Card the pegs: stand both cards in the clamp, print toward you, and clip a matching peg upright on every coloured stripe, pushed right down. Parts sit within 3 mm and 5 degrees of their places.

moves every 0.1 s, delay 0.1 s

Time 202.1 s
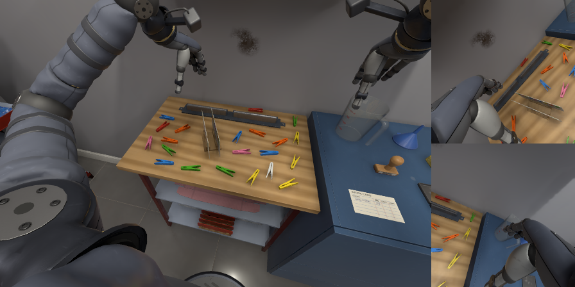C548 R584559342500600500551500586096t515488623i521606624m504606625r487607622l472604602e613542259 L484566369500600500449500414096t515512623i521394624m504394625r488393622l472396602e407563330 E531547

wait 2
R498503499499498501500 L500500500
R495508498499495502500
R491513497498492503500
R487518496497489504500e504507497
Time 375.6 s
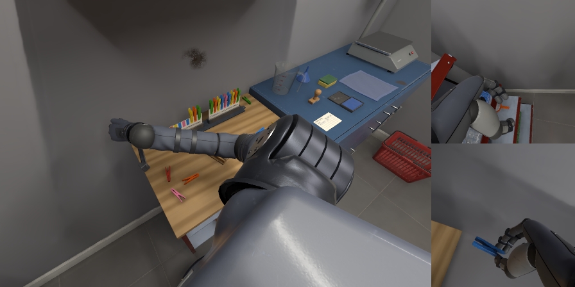C552 R421629367494556583400497495009t515533623i524557625m506557624r490542556l478542551e526618333 L348616222500600500593500464036t515479624i524428625m506427625r490460566l479461560e401573138 E442552

R543495526518535496500
R545494518517535494500t505523491i497487494r500501499
R546495511516535492500
R545495505515535490500
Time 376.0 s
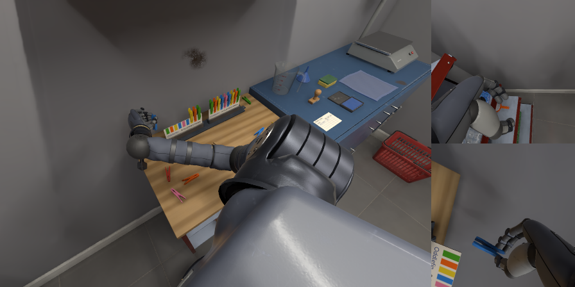C552 R441625379540533585410496544009t515533623i524557625m506557624r490542556l478542551e522623326 L348616222500600500593500464036t515479624i524428625m506427625r490460566l479461560e401573138 E442552

R541495501514535488500
R525498509510527490500e476501494
R506502523505516493500
R498505526502507496500
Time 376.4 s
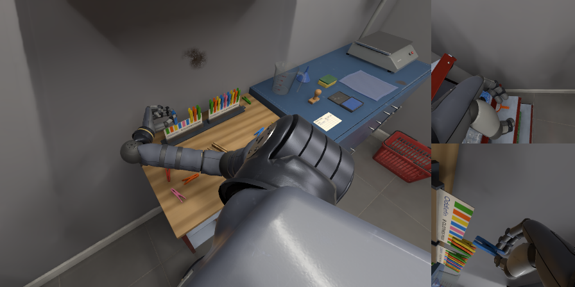C552 R459622381579511561439494579009t515533623i524557625m506557624r490543555l478542551e514624323 L348616222500600500593500464036t515479624i524428625m506427625r490460566l479461560e401573138 E442552

R499508521
R501507512
hold
hold
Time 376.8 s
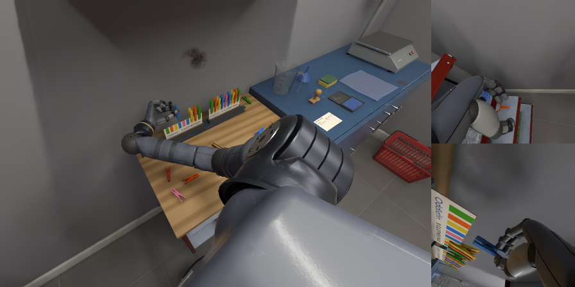C552 R459624390583507556444495583009t515533623i524557625m506557624r490543555l478542551e510622324 L348616222500600500593500464036t515479624i524428625m506427625r490460566l479461560e402573138 E442552

hold
hold
hold
R507502503498500499500
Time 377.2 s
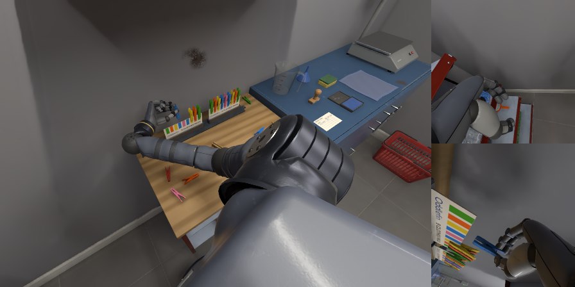C552 R459624390582507556444495583009t515533623i524557625m506557624r490543555l478542551e510622324 L348616222500600500593500464036t515479624i524428625m506427625r490460566l479461560e402573138 E442552

R514504506497500498500
R517506508498500498500
R517508510
R512510508t504523491m500491496
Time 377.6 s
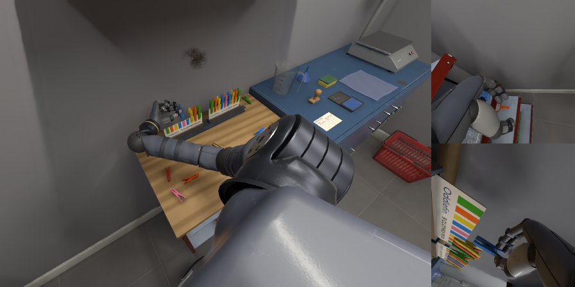C552 R464626392583506556444498583009t515533623i524557625m506557624r490543555l478542551e514622325 L348616222500600500593500464036t515479624i524428625m506427625r490460566l479461560e401573138 E442552

R507511505
R503512502
R500511500
R499508499
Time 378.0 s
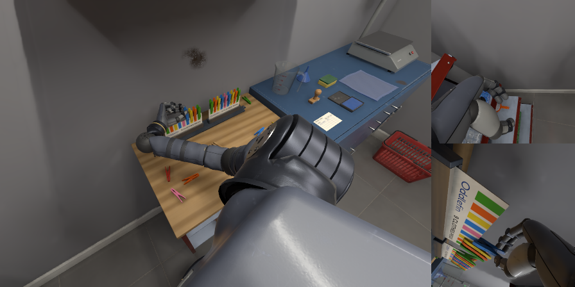C552 R468631395583506556444499583009t515533623i524557625m506557624r490543555l478542551e517623325 L348616222500600500593500464036t515479624i524428625m506427625r490460566l479461560e401573138 E442552

R500506500
hold
hold
hold
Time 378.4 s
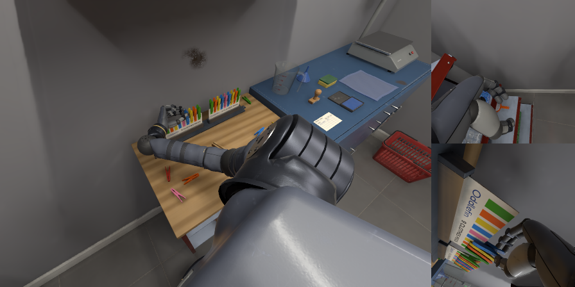C552 R467634395583506556444499583009t515533623i524557625m506557624r490543555l478542551e517623324 L348616222500600500593500464036t515479624i524428625m506427625r490460566l479461560e401573138 E442552

R500499500t503519494i498489496m499493497
Rt503515495i498491497m500495498
R500501500t502513496i498492497m500496498
R500503500t502512496i498492497m500496498
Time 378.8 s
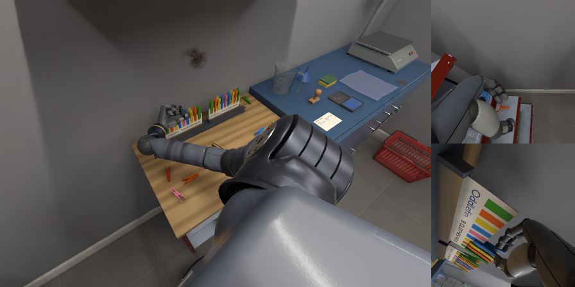C552 R467634395583506556444499583012t516532624i523558625m506558625r490543555l478542551e517623324 L348616222500600500593500464036t515479624i524428625m506427625r490460566l479461560e401573138 E442552

R500504500t501511497i499493497
R500504500t501511497m500496498
Rt501511498i499494498
Rt502510497
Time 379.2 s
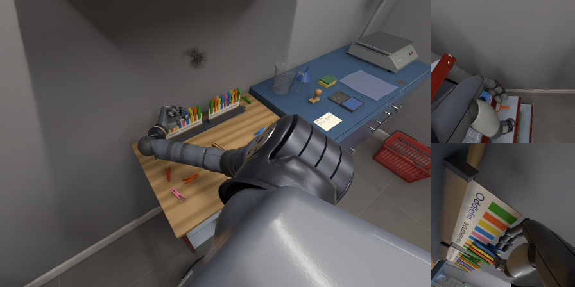C552 R467635395583506556444498583014t515530624i524558625m506559625r490543555l478542551e516623324 L348616222500600500593500464036t515479624i524428625m506427625r490460566l479461560e401573138 E442552

Rm499497499
Rt502510497
Rt501507498i500496498m500497499
Rt500502500i500499500m501499500
R500499500t500499500i500501500m501501500
Rt500498500i500502500m500502500
R499498499t500497500i500503500m500503500
R492492494t500496500i500504500m500504500
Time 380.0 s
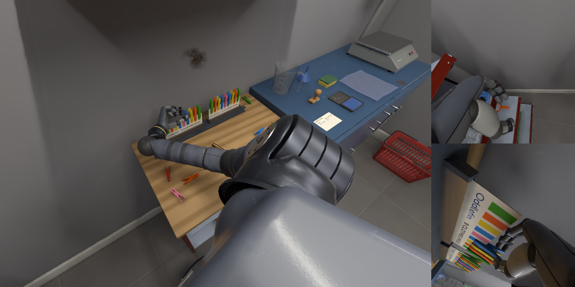C552 R467635395583506556444499583017t515528624i524560625m507561625r490543555l478542551e516623324 L348616222500600500593500464036t515479624i524428625m506427625r490460566l479461560e401573138 E442552

R486486487t500492500i500512500m500511500r500498504l500498504
R492483474t500494500r500499503l500499503
R502482465498499500500r500498507l501498506
R502489469489491502500r500499504l501499503
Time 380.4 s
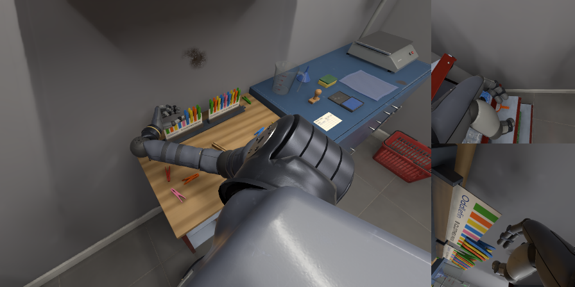C552 R464630388583507556444499583034t515522624i524570625m507570625r490541558l478540553e514624322 L348616222500600500593500464036t515479624i524428625m506427625r490460566l479461560e402573138 E442552

R497496479480482503500l500500502e525503498
R492501485476477503500r500500502l500500502e525500502
R489505486474475503500
R489506483473475502500r500500502
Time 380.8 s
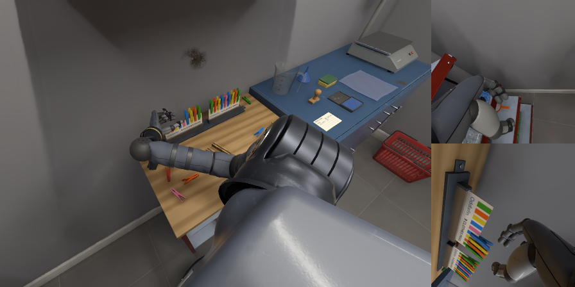C552 R462628378567526570426515565037t515520624i524573625m507573625r490541563l478540557e524626321 L348616222500600500593500464036t515479624i524428625m506427625r490460566l479461560e401573138 E442552

R491505478473474501500r500500502l501500502
R494505473473474501500
R497506468473474501500r500500502
R501508464474474501500
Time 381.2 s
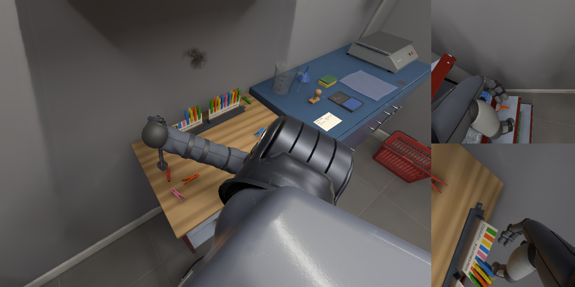C552 R456632369537557574408532522037t515520624i524573625m507573625r490541565l479539559e533625322 L348616222500600500593500464036t515479624i524428625m506427625r490460566l479461560e402573138 E442552

R503509460474475501500
R506510456474476501500
R509512454474476501500
R513514453474477500500
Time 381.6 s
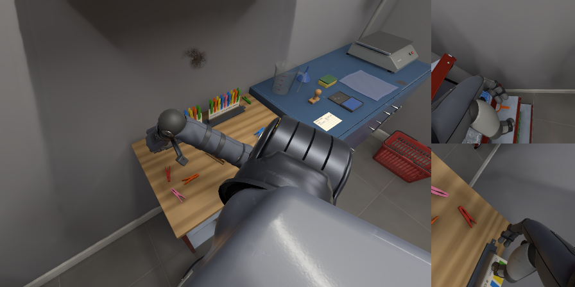C552 R456636351510582556408529473037t515520624i524573625m507573625r490540566l479539560e541624322 L348616222500600500593500464036t515479624i524428625m506427625r490460566l479461560e401573138 E442552

R516517453475478500500
R519522453476479499500e519502485
R520526456477480498500e517503483
R515531464483485498500e513504483
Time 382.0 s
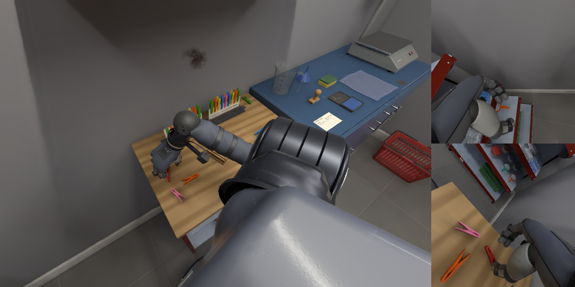C552 R462644328495597523425512435037t515520624i524573625m507573625r490540566l479539560e550624317 L348616222500600500593500464036t515479624i524428625m506427625r490460566l479461560e401573138 E442552

R508534474489492499500
R503530485494496499500
R500521495
R500511499
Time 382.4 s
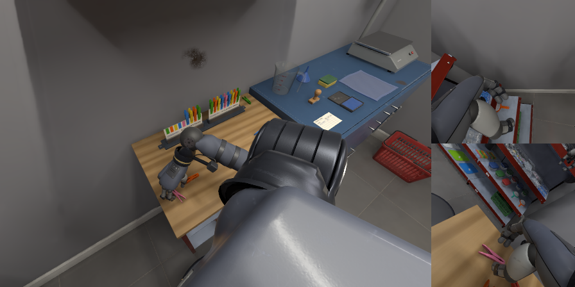C552 R466657316494600505436500423037t515520624i524573625m507573625r490540566l479539560e554626311 L348616222500600500593500464036t515479624i524428625m506427625r490460566l479461560e401573138 E442552

hold
hold
R500500500
R500501500t500504500i500496500m500496500
R500507501t500505500m500495500
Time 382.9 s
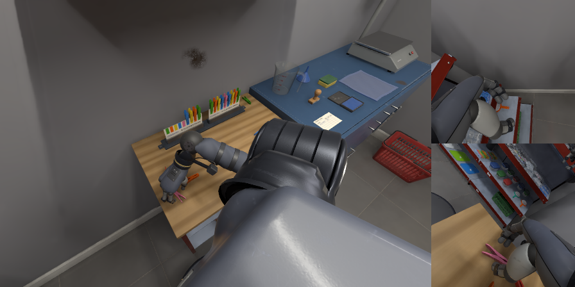C552 R466660316495600504436500423037t515520624i524573625m507573625r490540566l479539560e554626310 L348616222500600500593500464036t515479624i524428625m506427625r490460566l479461560e401573138 E442552

R500512501i500495500m500495500
R500511500t500504500i500496500m500495500
R500508500t500503500i500496500m500495500
Rt500503500i500495500m500495500
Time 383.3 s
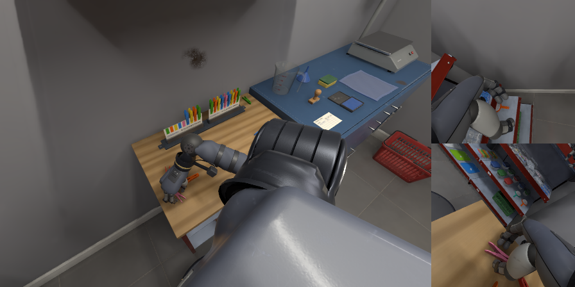C552 R466664316495600504436500423027t515525624i524567625m507567625r490540566l479539560e555626309 L348616222500600500593500464036t515479624i524428625m506427625r490460566l479461560e401573138 E442552

R500501500t500504500i500495500m500495500
Rt500504500i500495500m500495500
Rt500504500i500495500m500495500
Rt500504500i500495500m500495500
